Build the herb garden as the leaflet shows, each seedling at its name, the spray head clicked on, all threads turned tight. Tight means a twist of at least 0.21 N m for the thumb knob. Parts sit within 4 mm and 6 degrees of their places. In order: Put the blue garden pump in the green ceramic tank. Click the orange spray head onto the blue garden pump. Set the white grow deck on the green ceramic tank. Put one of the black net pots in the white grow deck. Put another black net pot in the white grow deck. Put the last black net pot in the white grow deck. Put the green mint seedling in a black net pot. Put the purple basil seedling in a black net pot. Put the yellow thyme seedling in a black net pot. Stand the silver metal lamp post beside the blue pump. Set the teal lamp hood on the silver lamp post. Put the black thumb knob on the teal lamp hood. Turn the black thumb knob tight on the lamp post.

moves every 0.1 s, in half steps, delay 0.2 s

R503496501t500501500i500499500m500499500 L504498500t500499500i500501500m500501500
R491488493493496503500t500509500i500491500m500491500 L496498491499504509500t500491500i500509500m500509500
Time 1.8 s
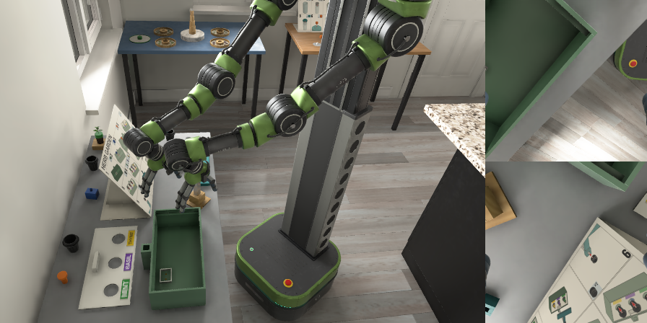C540 R443747503500600500425500433126t500425646i512574647m488574647e491661545 L478736476500600500575500567126t500575645i512426647m488426647e545655487

R469474479482490508500t500512500i500488500m500488500 L484498474500512520500t500488500i500512500m500512500
R440452463468482516500t500511499i500489499m500489499 L470496452500524535500t500489500i500511500m500511500
R414428448457472521500t500510499i500490499m500490499 L460490432497536549500t500489500i500511500m500511500
R398408446451464528500t500511500i500489500m500489500 L461482419493546555500t500489500i500511500m500511500
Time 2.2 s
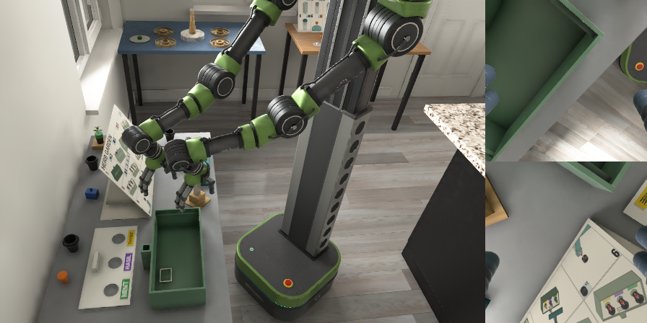C540 R440745501498600494428494431111t500435646i512563647m488563647e491661546 L476736474494600500577505564112t500565646i512436647m488436647e546656487

R394392450449458533500t500512500i500488500m500488500 L466476412488552558500t500489500i500511500m500511500
R397382464453452538500t500512500i500488500m500488500 L477468412484556553500t500489500i500511500m500511500
R403374477456450541500t500512500i500488500m500488500 L489462413480558550500t500489500i500511500m500511500
R410368493463446544500t500504500i500497500m500497500 L503456416475560543500t500499500i500501500m500501500
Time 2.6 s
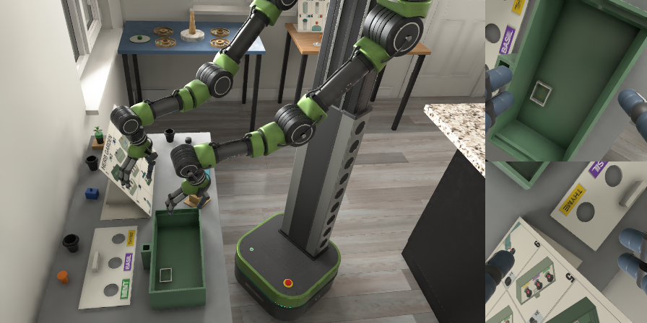C540 R422729491487593465447464424084t500449645i512550647m488550647e489662549 L468733460464593503585532541086t500552646i512449647m488449647e553661484

R418366507468444547500t500515498i500489499m500489499 L519454418473564538500t500491499i500507499m500507499
R427366523478440549500t500503500i500498500m500498500 L533454420468566531500t500496500i500504500m500504500
R438372538485440550500t500514498i500488499m500488499 L549454422465566526500t500496500
R449380554494438551500t500497501i500500501m500500501 L564454427462566518500t500488498i500510499m500510499
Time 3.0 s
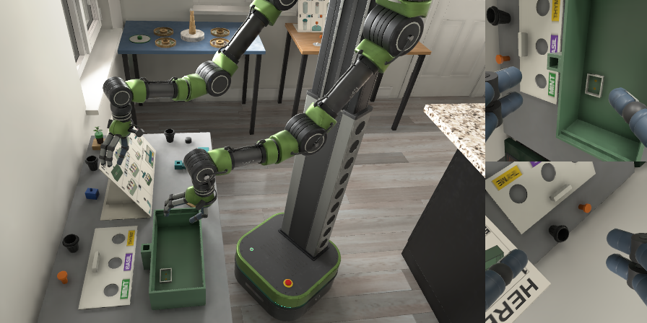C540 R406707489481578441484438423060t500462645i512539646m488539646e487663555 L468726446443582508582557504068t500543646i512457647m488457647e561667481

R457392571502440549500 L581456430461568510500t500499500i500501500m500501500
R465404585512440549500 L597458432459568500500t500502500
R470418598521440548500i500502500m500502500 L611460435457566492500
R478436612528440545500 L625462437457564486500
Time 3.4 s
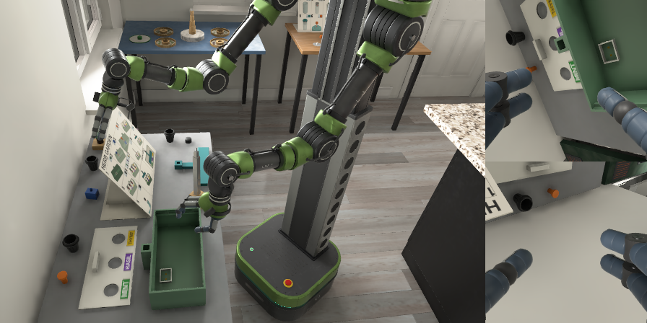C540 R397687498482571431530438428059t500462645i512537647m488537647e485665561 L479718433439578515569561461057t500537645i512463646m488463646e571673480

R484452625536442539500 L636462441459562481500
R489468636543444534500 L646464446460558474500
R493482647549444529500 L651464452464554468500
R497496654555446522500 L655464460467548464500
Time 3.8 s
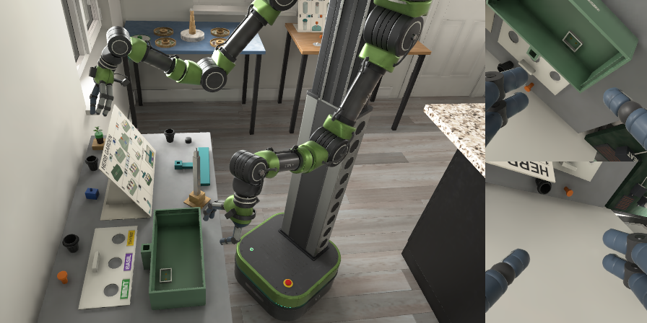C540 R393677517487578439567462437061t500460646i512538647m488538647e484666567 L500712422452586515551542425063t500541645i512461647m488461647e581678481

R501508659558448514500 L657462465472544460500
R508518660560452507500 L658462471475538458500
R512524660558454499500 L656460478478536455500
R515526642552460495500 L638462486483530460500
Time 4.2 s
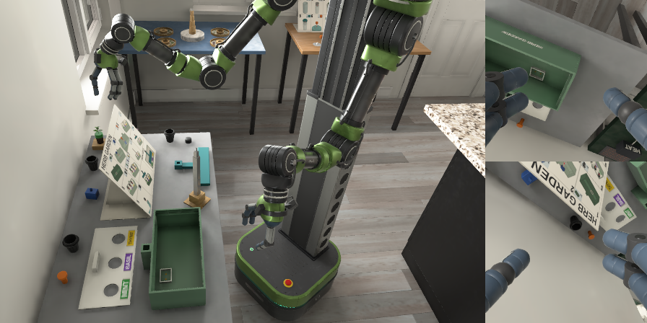C540 R392677544492592463588489454061t500460646i512539647m488539647e484668574 L526706415474596508533517407063t500541645i512460647m488461647e590682484

R513522612543468493500 L612468493488522466500
R511516571527480493500 L573480497494514476500
R507508536515490496500 L539490499
hold
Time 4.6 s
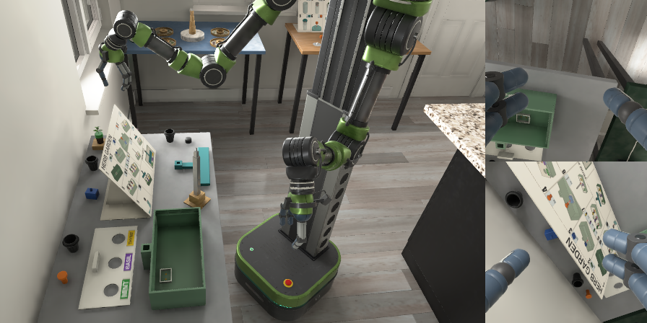C540 R394681569501600491597497474061t500460646i512539647m488539647e484669581 L550700412498600500518501402063t500541645i512460647m488461647e597684488

hold
hold
hold
hold
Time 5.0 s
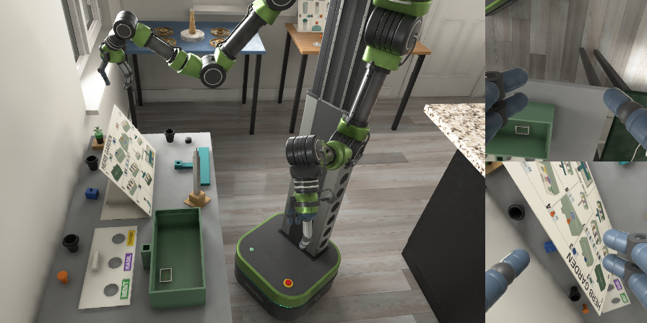C540 R394682570502600494597496476061t500460646i512539647m488539647e484669581 L552699412500600500517500401063t500541645i512460647m488461647e597684488

hold
R505496502
L504498500
hold
R504498500
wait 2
R504482500499508507500t500499500i500501500m500501500 L501472502498506501500t500495500i500505500m500505500
R506468499497518514500 L491448508498516501500
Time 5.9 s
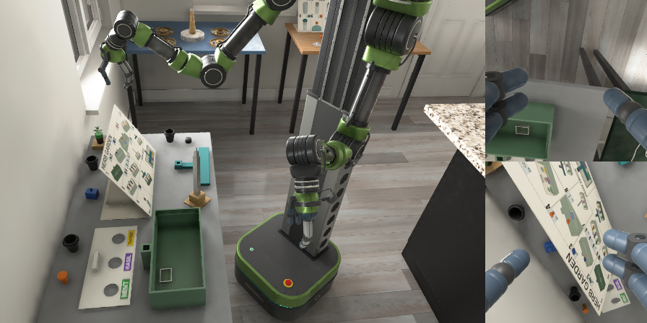C540 R395682570502600494597496475061t500460646i512539647m488539647e485669581 L552699412500600500517500401063t500541645i512460647m488461647e597684488

R513458499491536525500 L455454528498532501500t500495500i500505500m500505500
R520462496488550533500i500501500m500501500 L417486549500546500500t500499500i500501500m500501500
R528476490482560538500 L385520567500554500500t500492499i500506499m500506499
R536492487479566537500 L377538573501556502500t500497500i500503500m500503500
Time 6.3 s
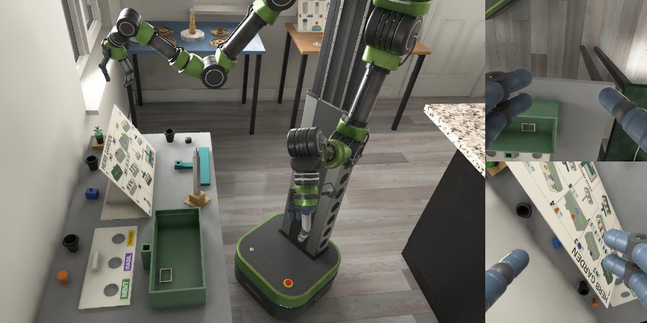C540 R395678570495600493594503467062t500460646i512539647m488539647e486670580 L550693413500600499509499400054t500536645i512465647m488465647e596684486

R541508484473566533500 L394540563501548502500t500492499i500506499m500506499
R543518484468566531500 L420532547501536502500t500502500i500500501m500500501
R543526484464564528500 L455520528501522502500i500499500m500499500
R543528484461564526500 L480508513
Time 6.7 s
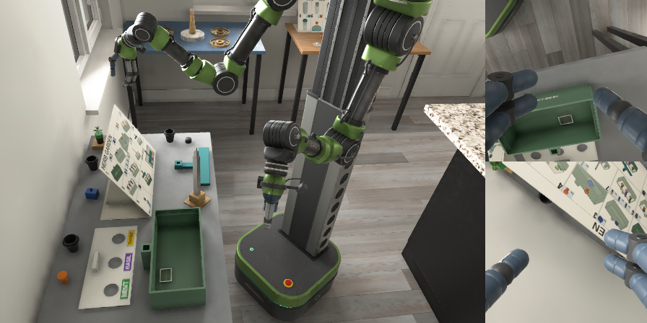C540 R400676568470594488574515434063t500459646i512540647m488540647e497677579 L530698424500600499478500402045t500531645i512469646m488469646e593684490

R543528484456564523500 Li500499500m500499500
R542528482452562521500
R543528484451560517500
R542530482446558512500
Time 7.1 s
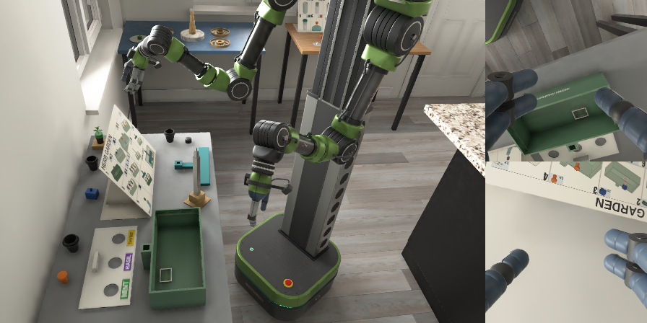C540 R406680565449584483542506409063t500459646i512540647m488540647e510682580 L524700428500600500469500405048t500533645i512468646m488468646e592684491

R543530484445558509500
R542530482441556506500
R542530482441554504500
R540530483439554500500
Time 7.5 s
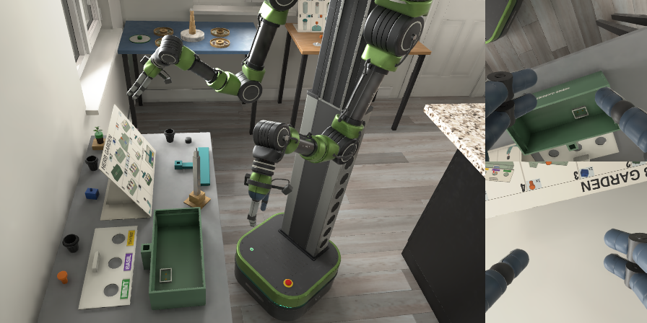C540 R413685562435573479508479402063t500459646i512540647m488540647e520685582 L524700428500600500469500405048t500533645i512468647m488468647e592684491

R543530484439552496500
R542528482438552492500
R542528482439550489500
R542530482438550488500
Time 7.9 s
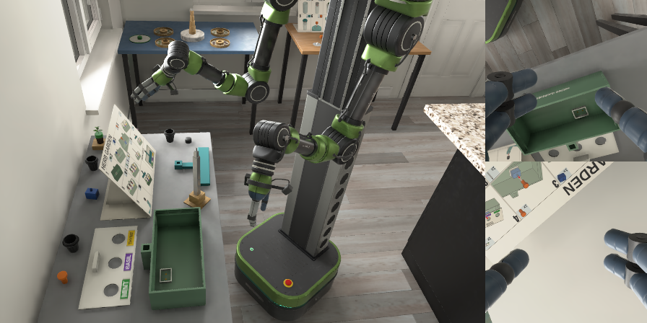C540 R419690558427564477479447418063t500459646i512540647m488540647e527687584 L524700428500600500469500405048t500533645i512468647m488468647e592684491

R542530482439548485500
R543530484437548481500
R542528482440550478500
R540528483444548476500
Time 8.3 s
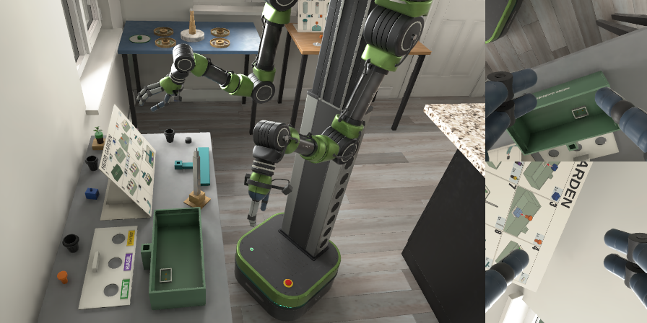C540 R426695555424561477455425451063t500459646i512540647m488540647e533687587 L524700428500600500469500405048t500533645i512468647m488468647e592684491

R535524485456542478500
R526518489465532480500
R517510495
R508504499491508493500
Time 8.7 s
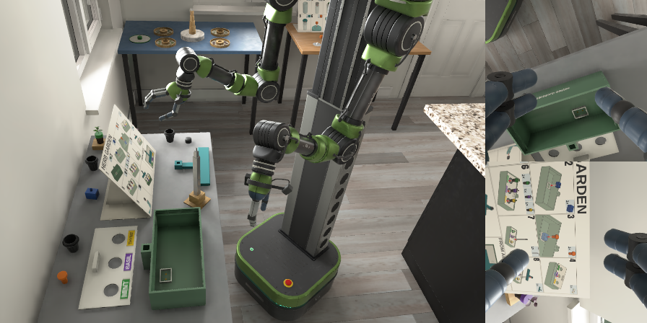C540 R433701552426563478436423496063t500459646i512540647m488540647e538688589 L524700428500600500469500405048t500533645i512468647m488468647e592684491

hold
hold
hold
hold
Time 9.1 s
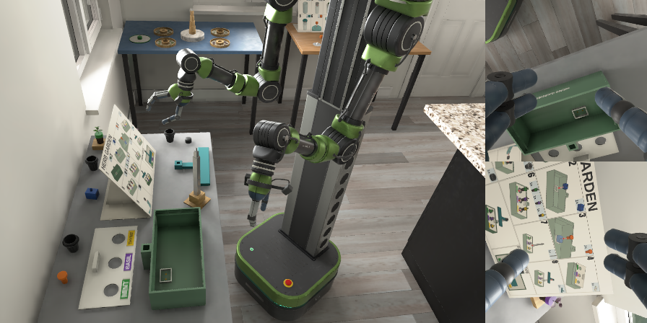C540 R434702551427565478433426504063t500459646i512540647m488540647e538688589 L524700428500600500469500405048t500533645i512468647m488468647e592684491

hold
R500498500
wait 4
B504500499
B511501497
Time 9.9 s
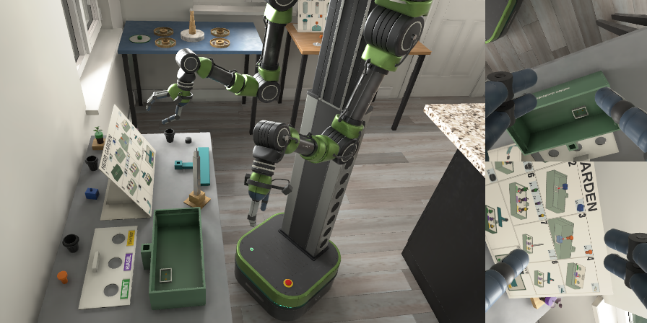C540 R434702551427565478433426504063t500459646i512540647m488540647e538688589 L524700428500600500469500405048t500533645i512468647m488468647e592684491

B520501494
B527501492
B535501490
B542502488
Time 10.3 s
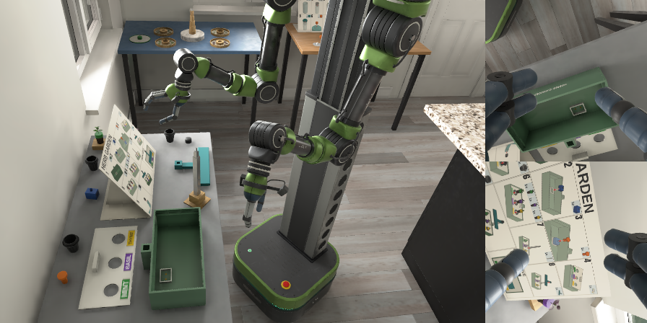C540 R431701550427565479433426505063t500459646i512540647m488540647e535688586 L519700425499600500468499405048t500533645i512468647m488468647e588683488

B547502486
B551502485
B555502484
B558502483
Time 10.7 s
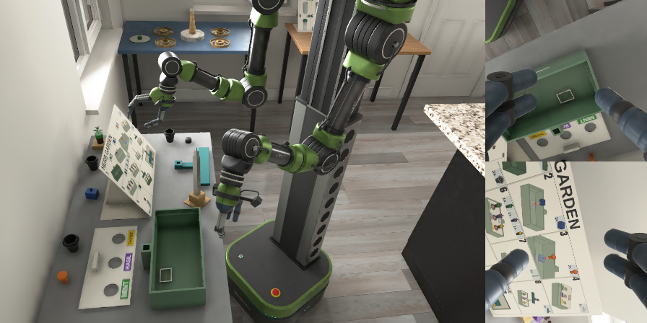C540 R417702542426565482433426507063t500459646i512540647m488540647e524688577 L501700415500600500464500407048t500533645i512468647m488468647e574683476

B560502483
B560503483
B559503483
B557502483
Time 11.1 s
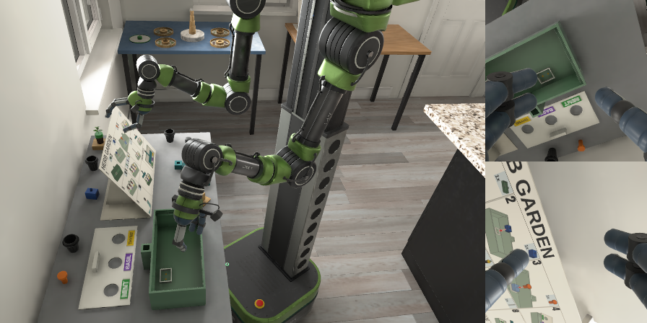C540 R399702534425565485434426510063t500459646i512540647m488540647e508688564 L476700403500600500460500408048t500533645i512468647m488468647e552683461

B554502484
B550502486
B544502487
B538501489
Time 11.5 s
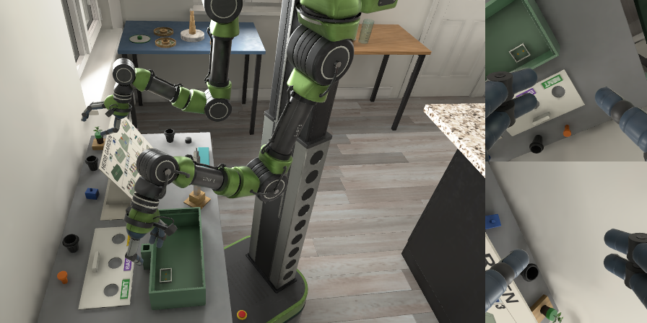C540 R379702526425565489434426514063t500459646i512540647m488540647e487688549 L449700391500600500455500411048t500533645i512468647m488468647e526684444

B531501491
B524501493
B516501495
hold
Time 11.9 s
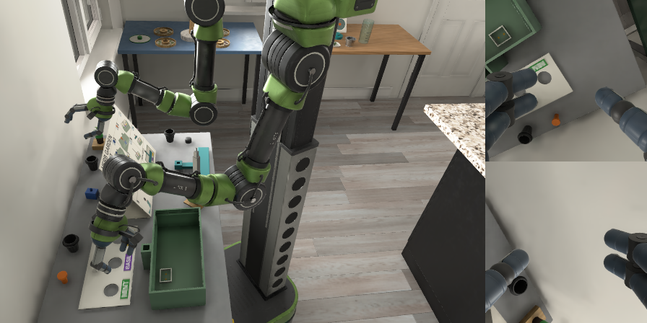C540 R369702523425565491434426516063t500459646i512540647m488540647e479688543 L436700386500600500453500412048t500533645i512468647m488468647e515684438

hold
hold
hold
hold
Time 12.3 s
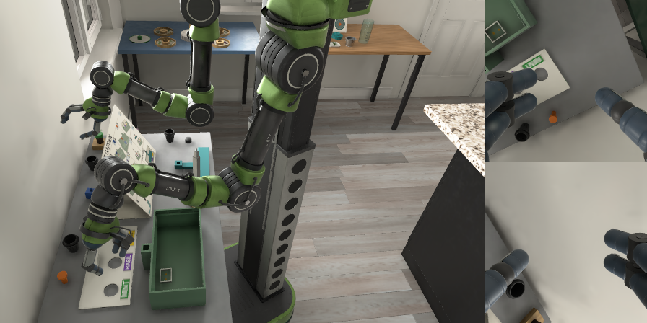C540 R367702523424565492435426516063t500459646i512540647m488540647e476688541 L433700385500600500452500412048t500533645i512468647m488468647e511684435

hold
hold
hold
hold
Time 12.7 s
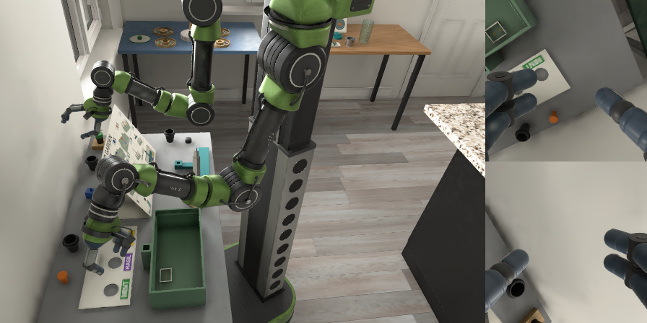C540 R367702523425565492435426516063t500459646i512540647m488540647e476688541 L433700385500600500452500412048t500533645i512468647m488468647e511683435

hold
R493506479506500499500
R482516453513500499500
R481538417512500497500
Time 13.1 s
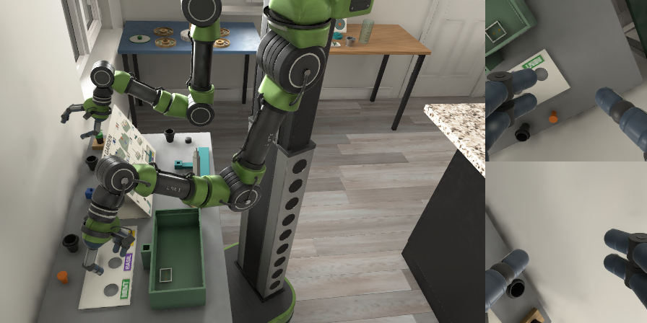C540 R367702523424565492435426516063t500459646i512540647m488540647e476688541 L433700385500600500452500412048t500533645i512468647m488468647e511684435

R493558392506500493500
R508578388496500486500
R517594403492498475500
R506610454494498466500
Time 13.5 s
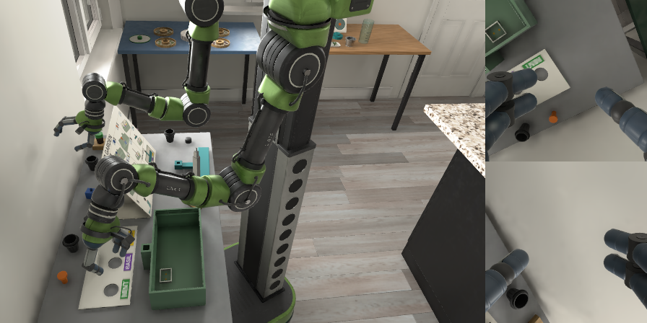C540 R364709509426567496433427512063t500459646i512540647m488540647e471687540 L433700385500600500452500412048t500533645i512468647m488468647e511684435

R489620509501500458500
R473620558508500457500
R468618583512500458500
R478618590512500458500
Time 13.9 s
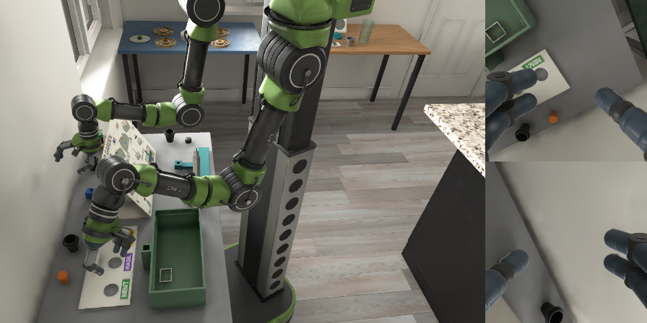C540 R364728502441580495420442513063t500459646i512540647m488540647e465687537 L433700385500600500452500412048t500533645i512468647m488468647e511684435

R493620586510500457500
R520624572507502456500
R539624555504502459500
R538608534503502466500
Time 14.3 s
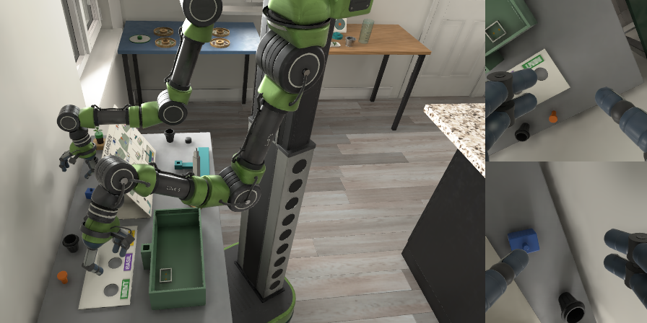C540 R361749516463593500408463510063t500459646i512540647m488540647e452684536 L433700385500600500452500412048t500533645i512468647m488468647e511684435

R528584519502500475500
R514548507
hold
hold
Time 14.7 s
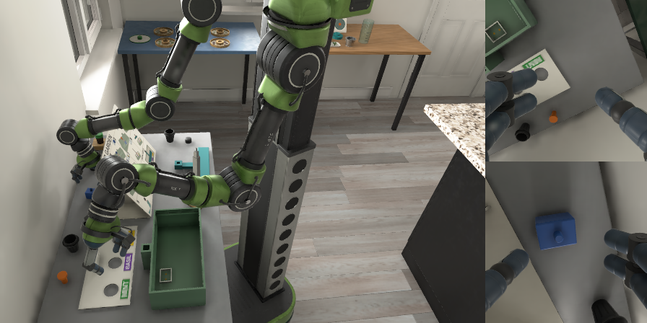C540 R367768522482598502402482510063t500459646i512540647m488540647e440680536 L433700385500600500452500412048t500533645i512468647m488468647e511684435

hold
hold
hold
R497530499t500504500i500496500m500496500
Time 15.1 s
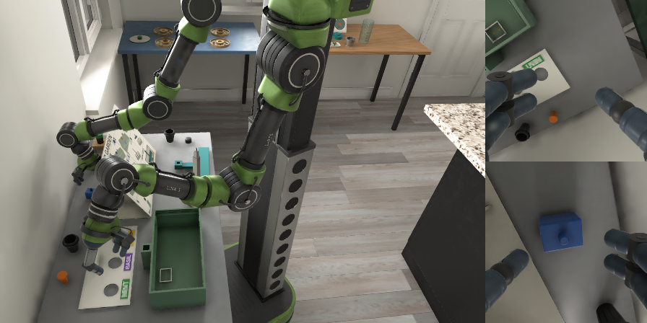C540 R367769522482598502402482510063t500459646i512540647m488540647e440679536 L433700385500600500452500412048t500533645i512468647m488468647e511684435

R494560496t500505500i500495500m500495500
R497568497t500505500i500495500m500495500
R499552498500498500500t500505500i500495500m500495500
R503528501t500505500i500495500m500495500
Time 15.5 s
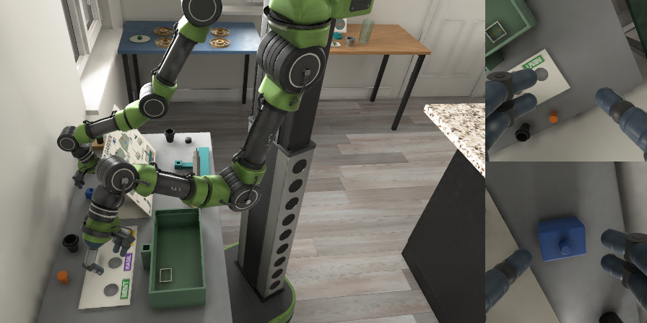C540 R366775522483598502402483510056t500463646i512536647m488536647e436678535 L433700385500600500452500412048t500533645i512468647m488468647e511684435

Rt500505500i500495500m500495500
R504500500500500500500t500505500i500494500m500494500
Rt500505500i500494500m500494500
R502498499t500502500i500494500m500494500
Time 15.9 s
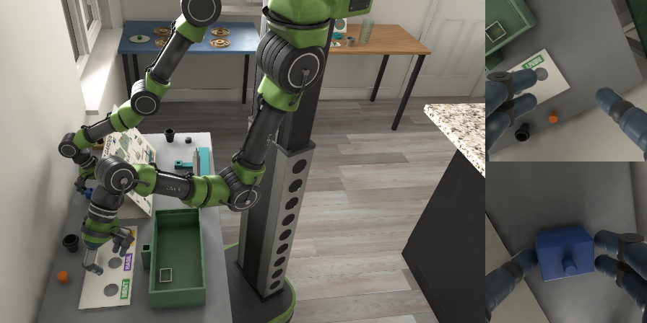C540 R366780522483598502402483509045t500469646i512531647m488531647e430674534 L433700385500600500452500412048t500533645i512468647m488468647e511684435

Rt500504499i500497499m500497499
R502496499t500511497i500494498m500493498
R502490499t500517495i500490497m500490497
R503474501i500489497m500489497
